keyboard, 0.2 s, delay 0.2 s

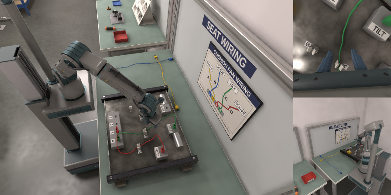R 25 816 493, 11 99 12, 77 -1 -63, 44. Base. Camera 918, 0 77 64, 100 0 0

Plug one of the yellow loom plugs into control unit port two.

> d28 r1 w32 k10 q5 j3
